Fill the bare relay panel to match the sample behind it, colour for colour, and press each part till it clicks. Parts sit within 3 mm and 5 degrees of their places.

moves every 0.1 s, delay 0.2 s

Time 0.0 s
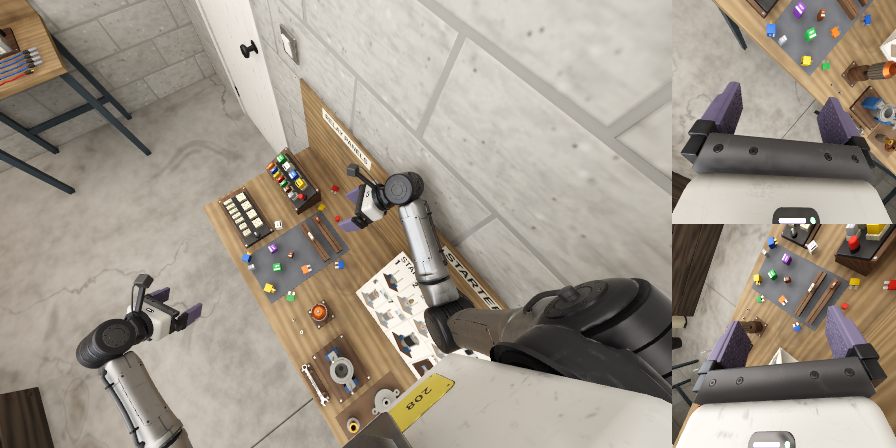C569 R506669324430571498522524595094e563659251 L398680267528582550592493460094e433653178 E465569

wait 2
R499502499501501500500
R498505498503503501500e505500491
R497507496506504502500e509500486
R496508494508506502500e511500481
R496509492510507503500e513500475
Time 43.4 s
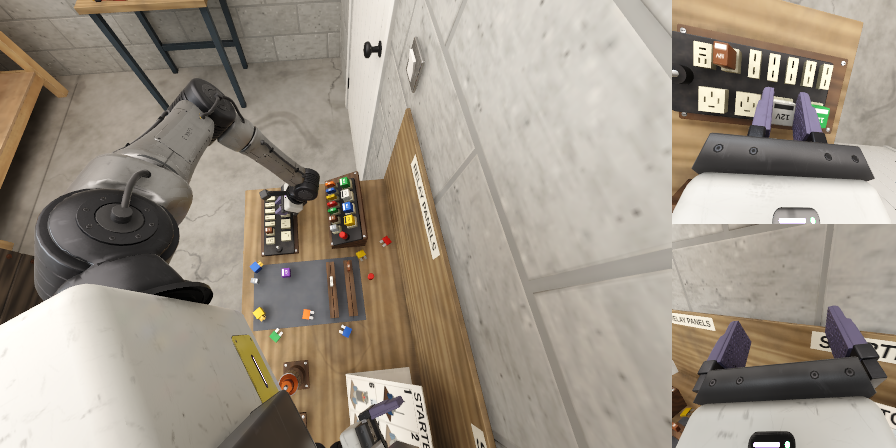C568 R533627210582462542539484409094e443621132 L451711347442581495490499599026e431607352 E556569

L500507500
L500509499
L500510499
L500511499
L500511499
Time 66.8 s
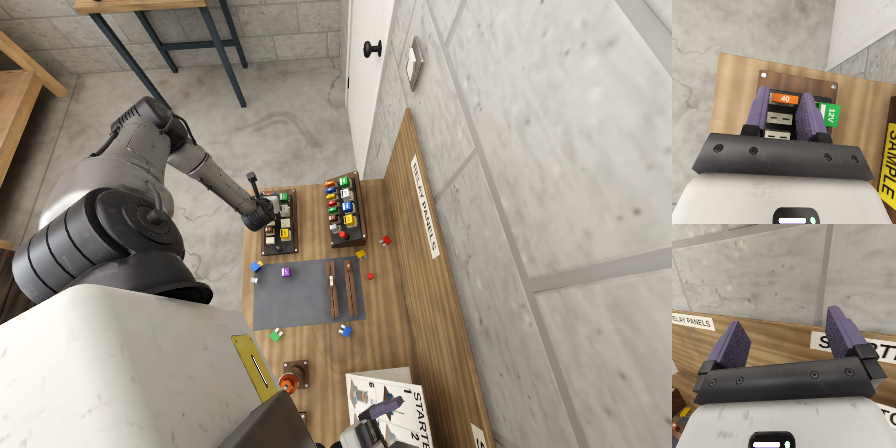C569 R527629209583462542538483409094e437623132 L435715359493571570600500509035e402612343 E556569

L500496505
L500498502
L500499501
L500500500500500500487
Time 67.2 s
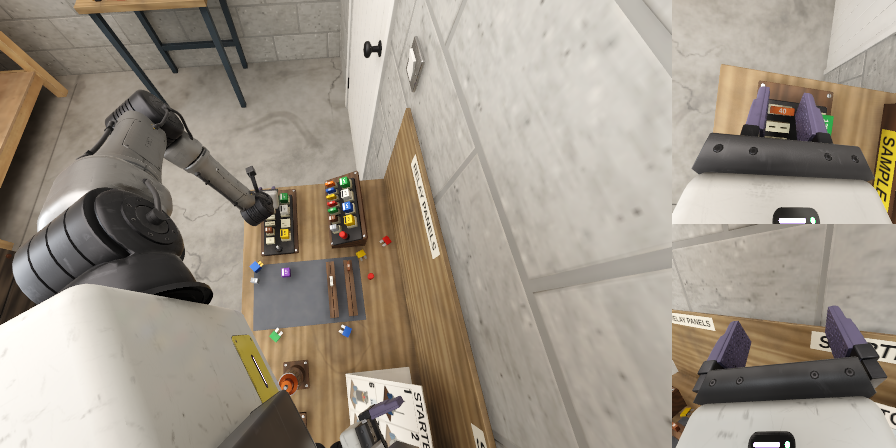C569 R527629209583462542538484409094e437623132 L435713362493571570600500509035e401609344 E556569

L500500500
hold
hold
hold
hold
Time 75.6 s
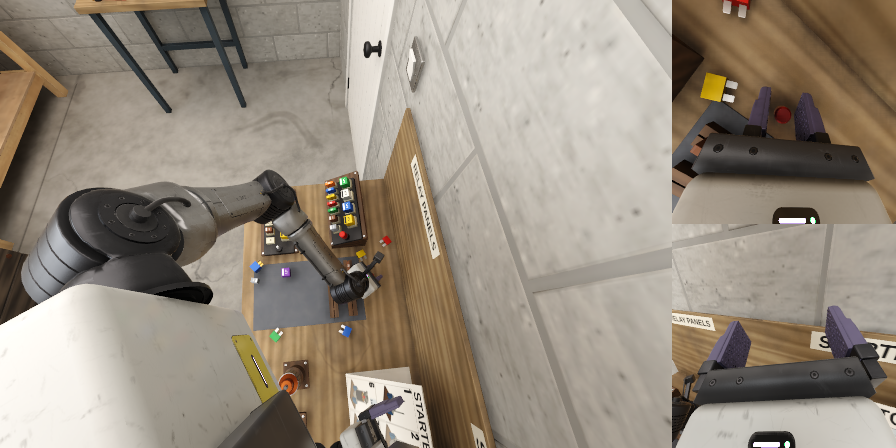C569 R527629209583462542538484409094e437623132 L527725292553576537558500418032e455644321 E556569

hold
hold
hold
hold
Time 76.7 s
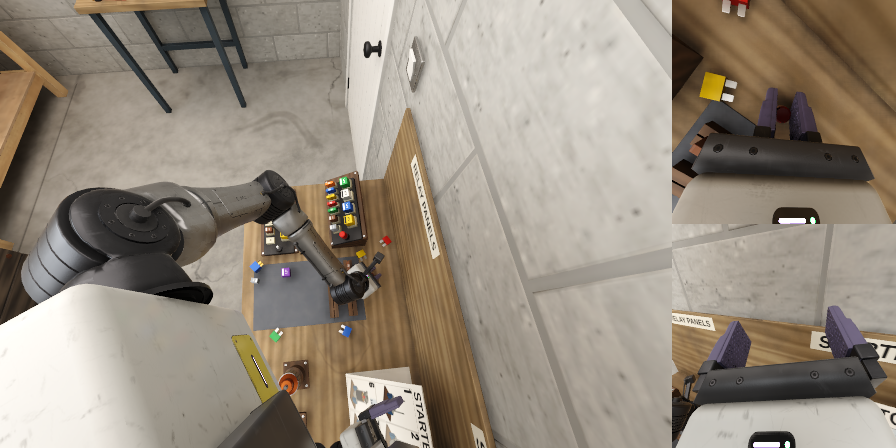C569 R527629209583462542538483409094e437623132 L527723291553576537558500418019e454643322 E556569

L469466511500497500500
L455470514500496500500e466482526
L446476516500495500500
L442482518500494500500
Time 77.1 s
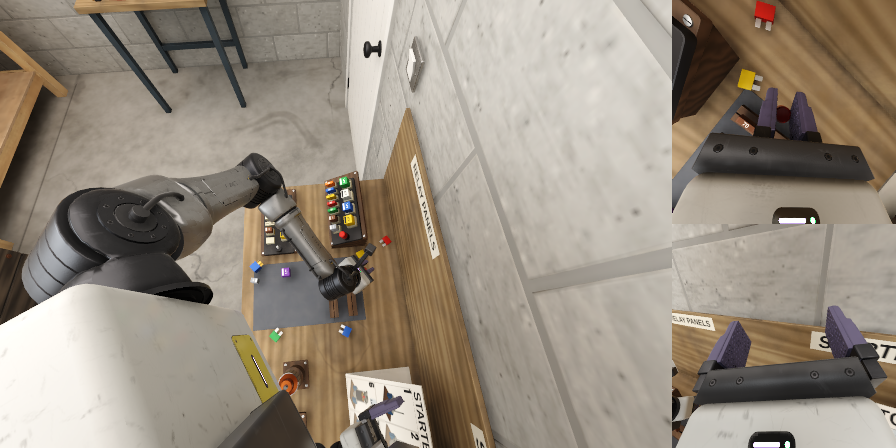C569 R527629209583462542538483409094e437623132 L518711294552577538560500420019e447639329 E556569

L439487518500494500500
L438492519500494500500
L438495519500494500500
L439497518500494500500
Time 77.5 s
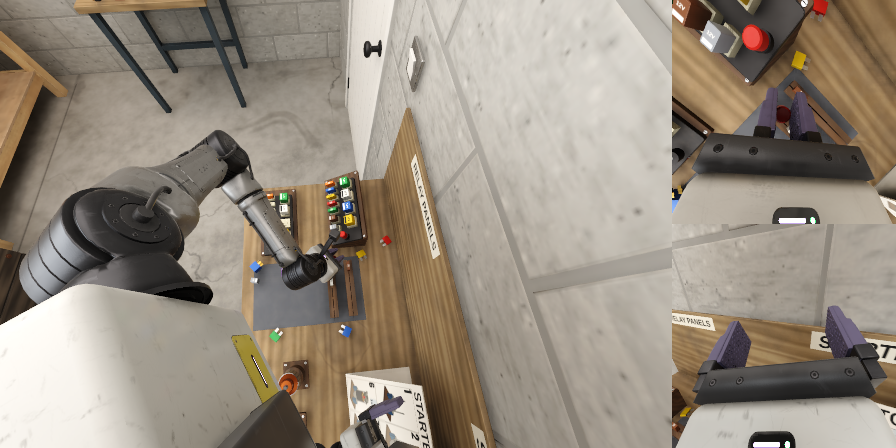C569 R527629209583462542538483409094e437623132 L493703302548577542567499425019e429630338 E556569

L440500518500494500500
L443504517501495500500e470477504
L448506515501495499500
L457510513500496499500
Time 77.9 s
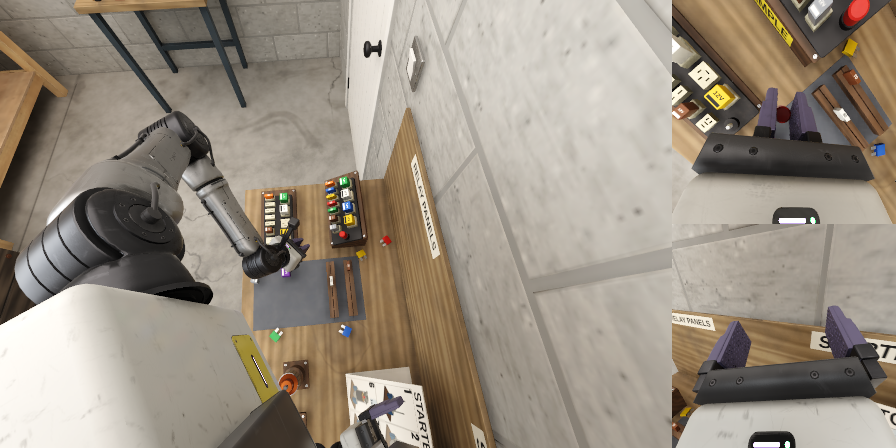C569 R527629209583462542538483409094e437623132 L467702310544577546573499432019e410619341 E556569

L466513510500497500500
L480516507500498501500
L492517503
L499512500
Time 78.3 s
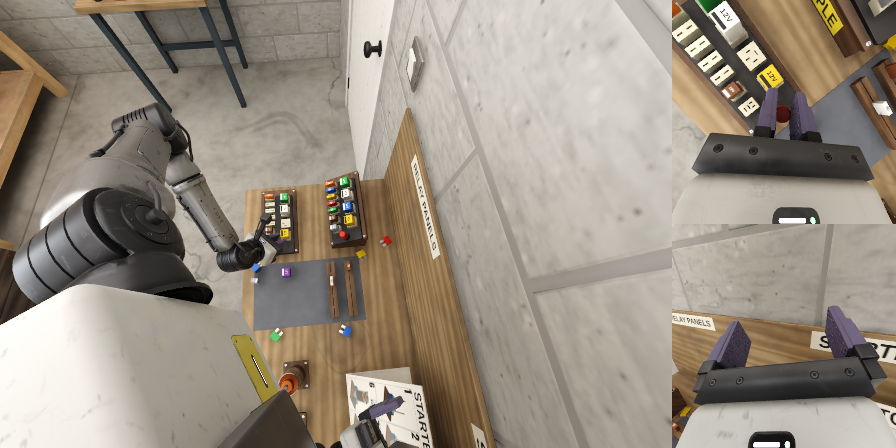C569 R527629209583462542538484409094e437623132 L449708315542576549577499436019e401613341 E556569

L499505499
L499501500
hold
hold
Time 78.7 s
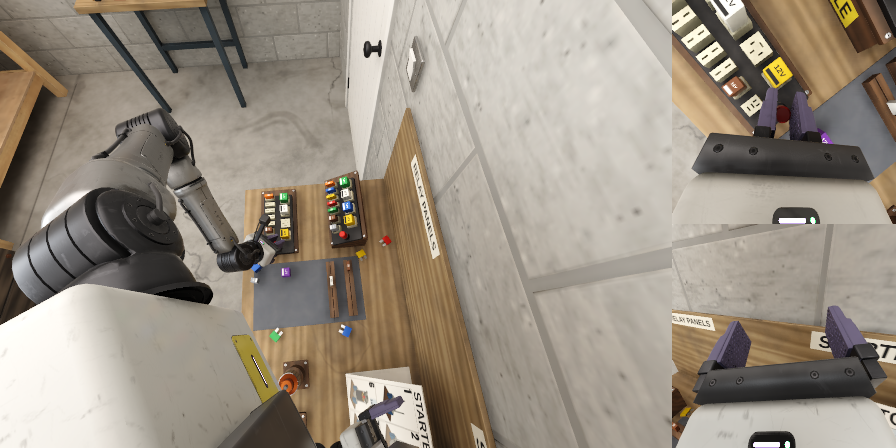C569 R527629209583462542538484409094e437623132 L448711315542576549577499436019e402615340 E556569

L501501500500500499500
L500502500499500499500
L500503500
L500504500
L500507500
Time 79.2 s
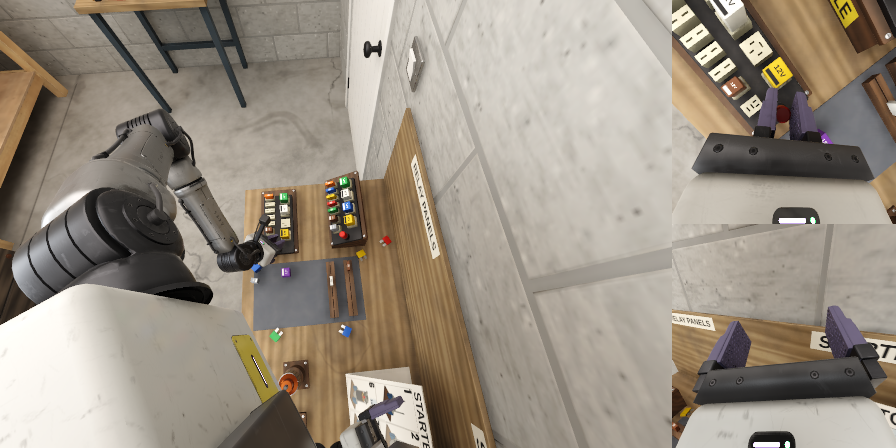C569 R527629209583462542538484409094e437623132 L449712315542576549577498436019e402616340 E556569

L500508500
L500505500
hold
hold
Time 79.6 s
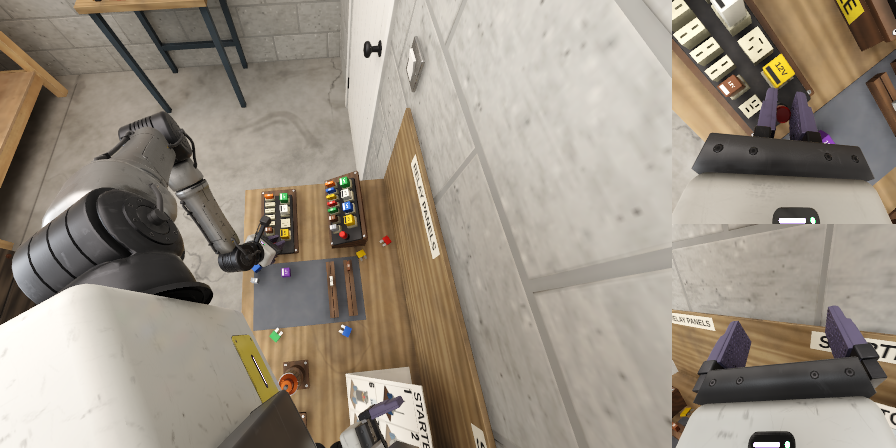C569 R527629209583462542538483409094e437623132 L449714315543576548577498436019e402617339 E556569

L500503500
L500506500
L500507500
L500506500
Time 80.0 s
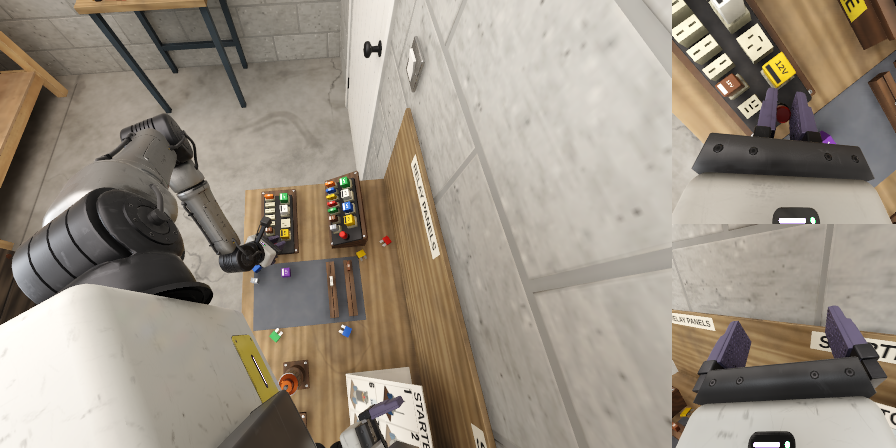C569 R527629209583462542538484409094e437623132 L449715315543576548577498436019e403618339 E556569

L500508500
L500509500
L500509500
hold
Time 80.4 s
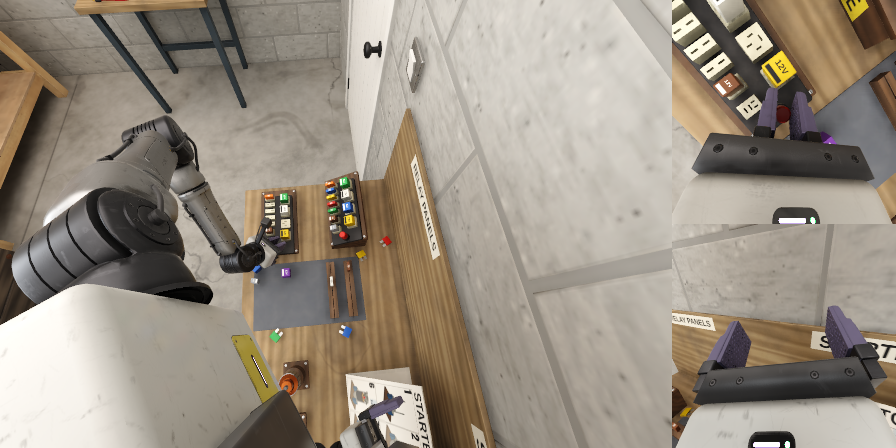C568 R533627211582462542539484409094e443621132 L453714316542576549577498437019e407616339 E556569

hold
L500506500
L500503500
L500501500
L500499500
L500498500
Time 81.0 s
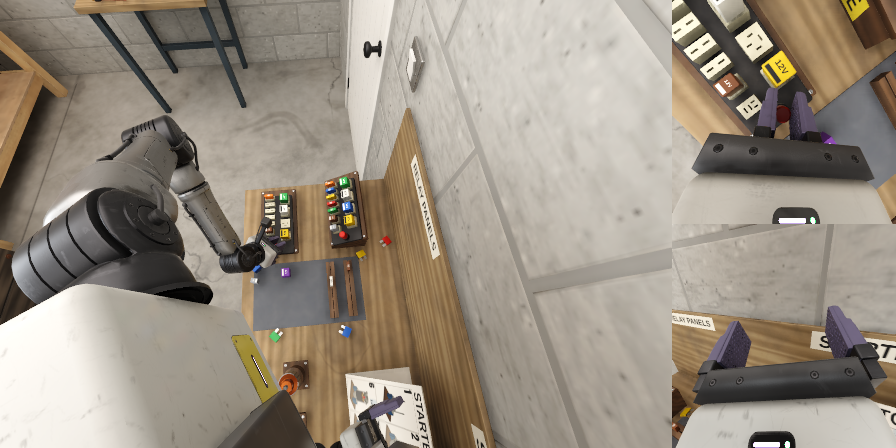C568 R533627210582462542539483409094e443621132 L453714316542576549577498437019e407616339 E556569

hold
hold
L500499500500500500510
L500500500500500500508
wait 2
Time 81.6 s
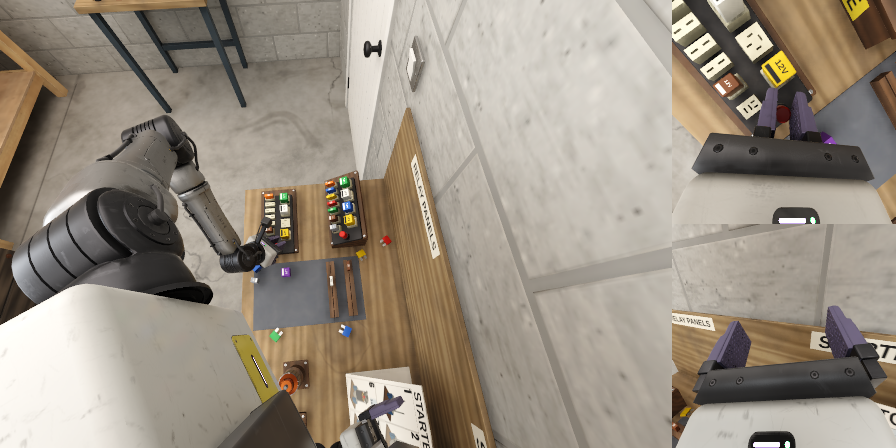C569 R527629209583462542538483409094e437623132 L449716315542576549577499436019e403618339 E556569

hold
hold
hold
hold
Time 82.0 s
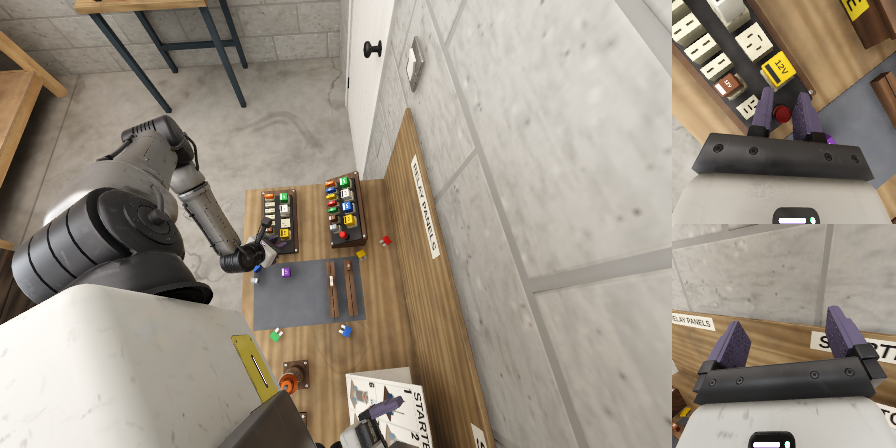C569 R527629209583462542538484409094e437623132 L449716315542576549577498436027e403618339 E556569

L501488499
L504477495500502500500
L515477484501509501500e503493506
L527483470501517502515e512504503
L536489460501522502500e517513499
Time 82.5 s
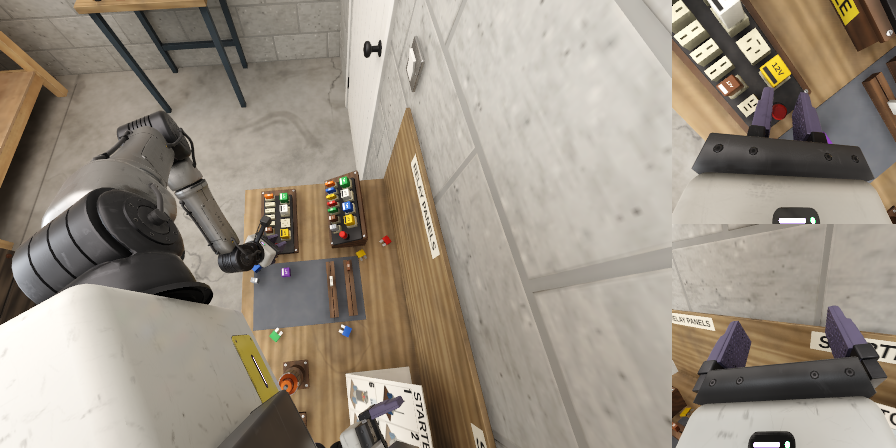C569 R527629209583462542538483409094e437623132 L449711314543576548576498435027e401616340 E556569

L539493455500524502500e521518497
L539496454499525501500e524519496
L540498454499525500500e528519496
L538500454498526499500e531519495
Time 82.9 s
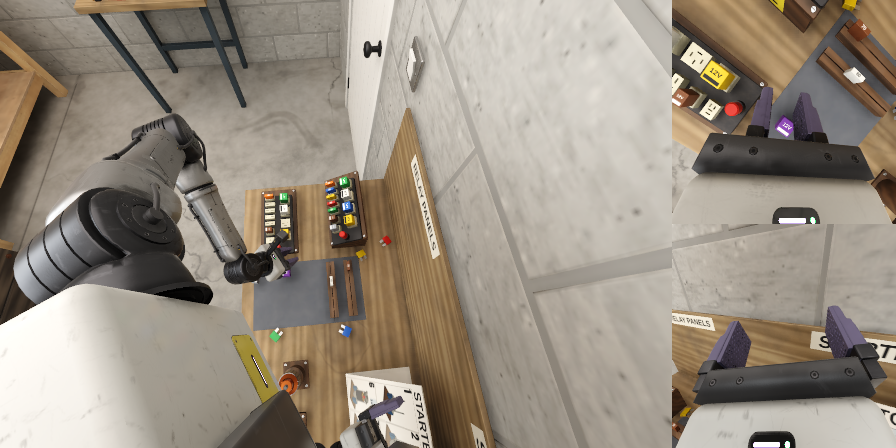C569 R527629209583462542538484409094e437623132 L465705296554578532550501413037e411622340 E556569

L538502454498526499500e534518495
L537504455498525500500e538517494
L538506455498525500500e543516492
L538508455498525500500e546515490
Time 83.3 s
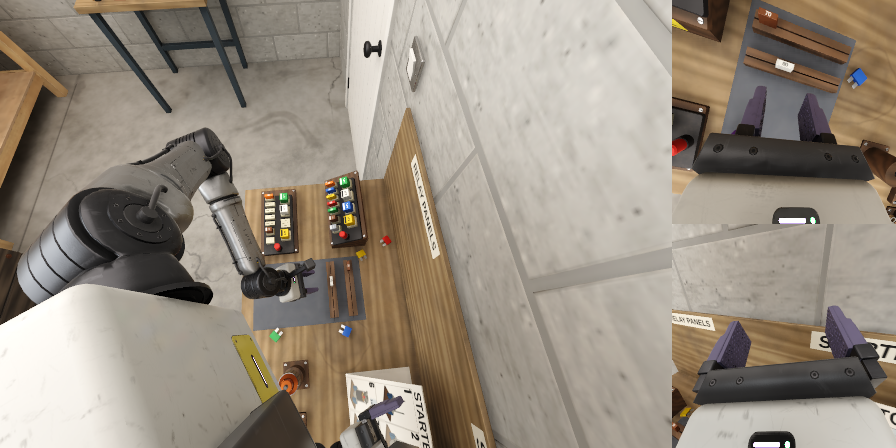C569 R527629209583462542538484409094e437623132 L482705277563578508514499401042e426630337 E556569

L536510455499524499500e549514487
L534513458500523499500
L530517463501520499500
L524520471501516499500
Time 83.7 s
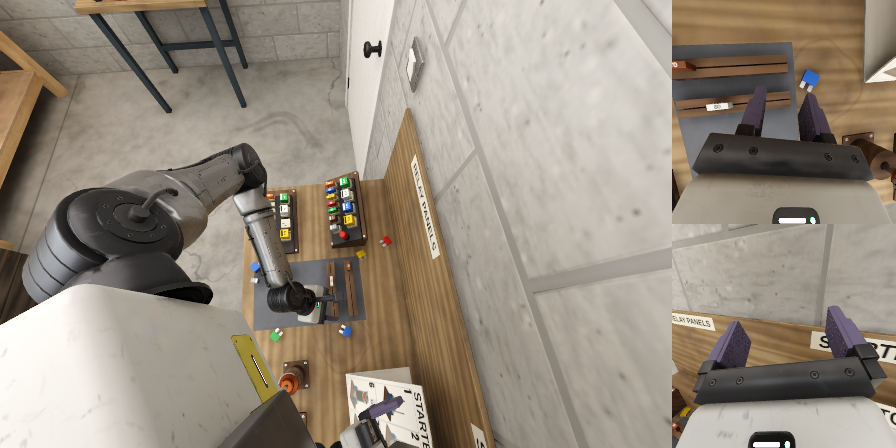C569 R527629209583462542538484409094e437623132 L496709259562577486482497402042e441635333 E556569

L517522478501512499500
L509521488
L503518495500503500500
L500512499500501500500
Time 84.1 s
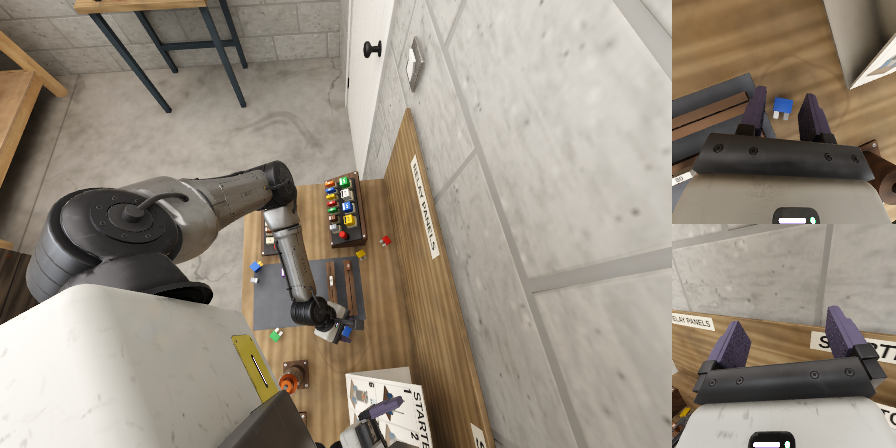C569 R527629209583462542538484409094e437623132 L507718246558576472457500410042e458641324 E556569

hold
L500501500
hold
hold
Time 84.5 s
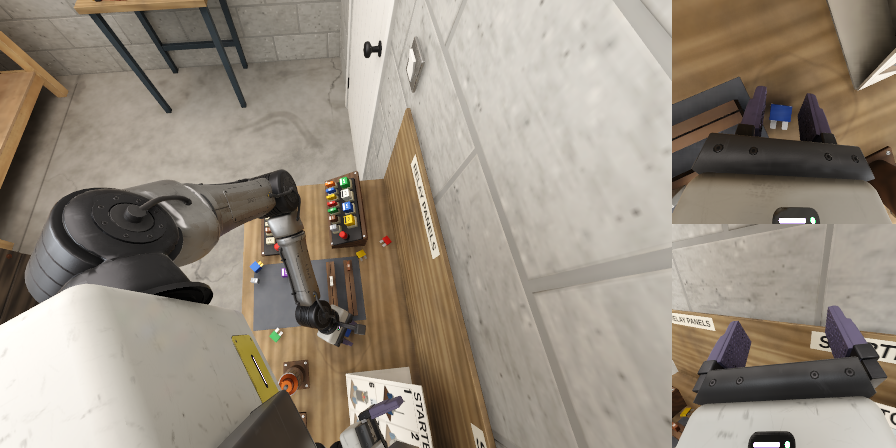C569 R527629209583462542538484409094e437623132 L507723245558576472456500410042e458642322 E556569

L500505500
L500509500
L500509500
L500507500
L500504500
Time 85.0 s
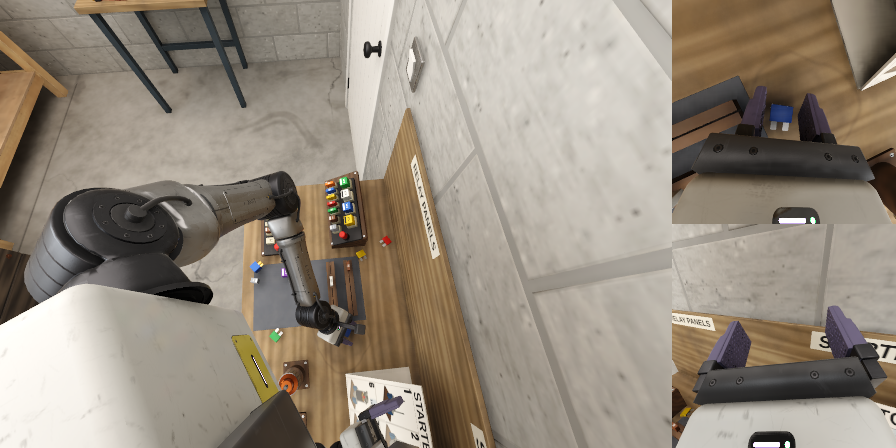C569 R527629209583462542538483409094e437623132 L507725245558576472456500410042e458643321 E556569

hold
hold
L500500500500499500480
hold
hold
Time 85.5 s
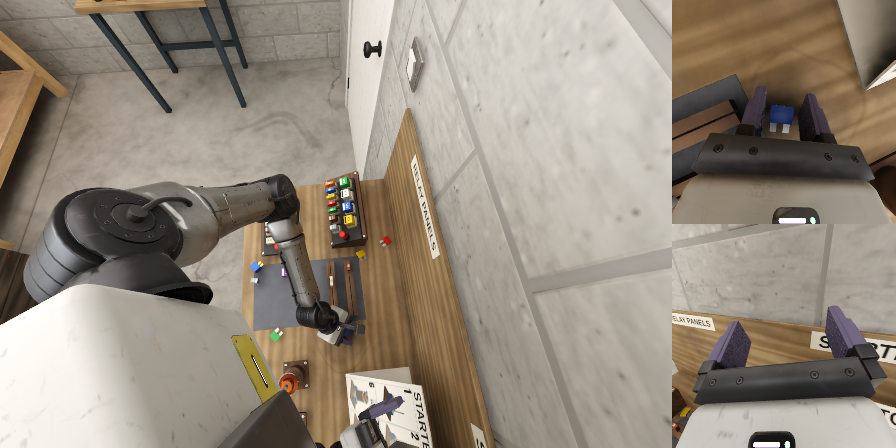C569 R527629209583462542538484409094e437623132 L507726245558576472456500410041e457644320 E556569

hold
hold
hold
hold
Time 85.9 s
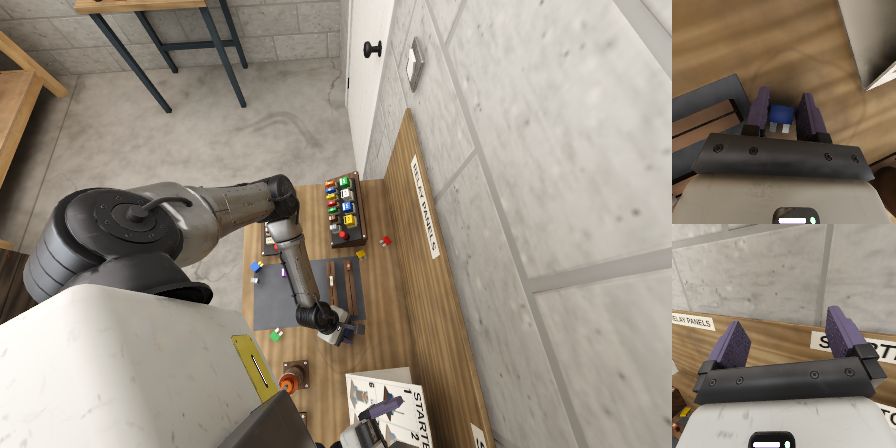C569 R527629209583462542538484409094e437623132 L507726245558576472457500410030e457644320 E556569

hold
L498491501497497503500
L495483503493491507500
L491483507487483512500
L486488509482476517500
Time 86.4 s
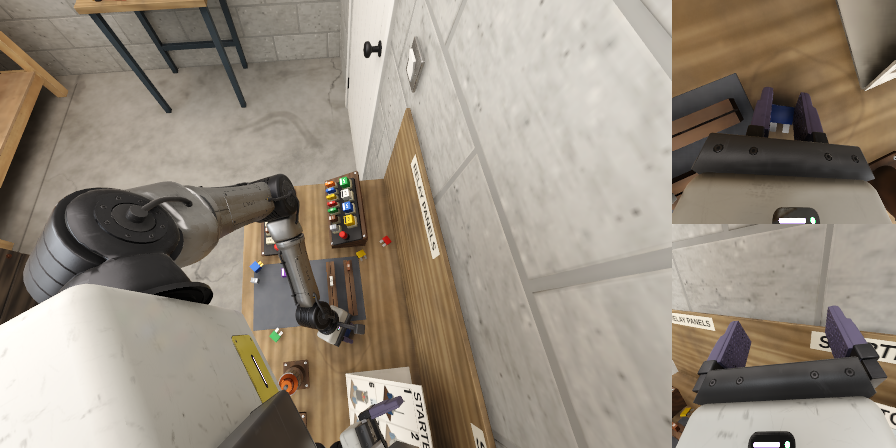C569 R527629209583462542538483409094e437623132 L507724245557577472460496409028e456642323 E556569

L482491509479470521500
L482493510478467524500
L482495510479466525500
L482496510481465526500
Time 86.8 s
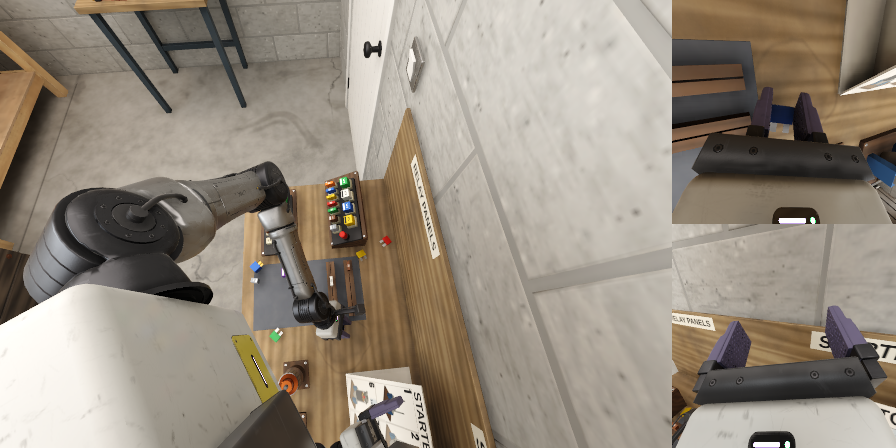C569 R527629209583462542538483409094e437623132 L501719249546583470502465406028e448640328 E556569

L482497510483465527500
L481498510485465528500
L482499510487465529500
L481499510489465529500
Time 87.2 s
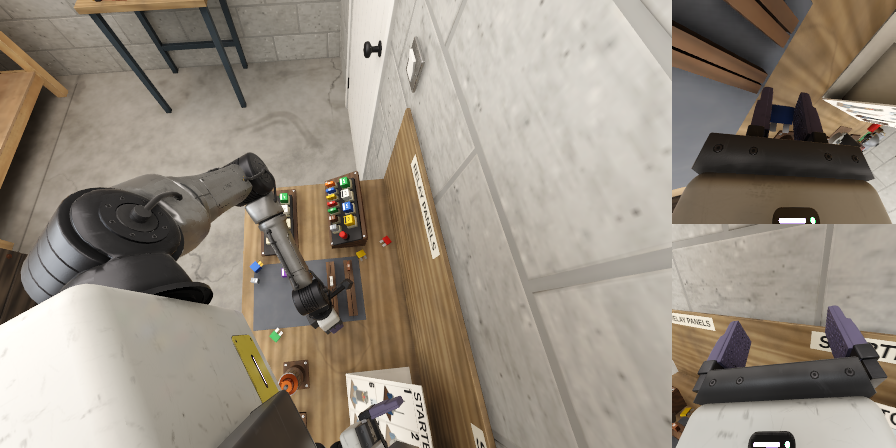C569 R527629209583462542538483409094e437623132 L493717253529589465561455435028e440638331 E556569

L482499510492466530500
L481499510495466531500
L482500510498466532500
L481500510501466532500
